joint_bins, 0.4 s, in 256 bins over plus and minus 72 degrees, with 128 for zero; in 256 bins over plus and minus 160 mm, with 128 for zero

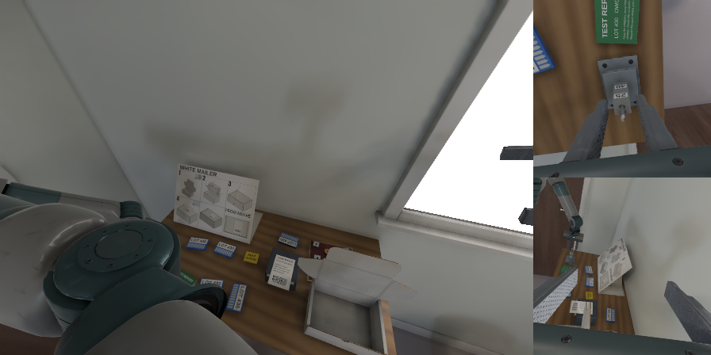R joints 65 29 -24 103 -62 85 -40, 543 -59 600, -18 93 -33, 95 25 19, 128. L joints 74 123 -126 125 -126 51 -48, 71 645 95, -8 15 -99, -90 -45 0, 42. Torso joints 894. Base. Camera 115 62 781, 56 55 -62, 70 -71 0

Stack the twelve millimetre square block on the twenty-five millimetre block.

128 128 128 128 128 128 128 255 121 134 145 135 142 133 120 83 128 128 128 128
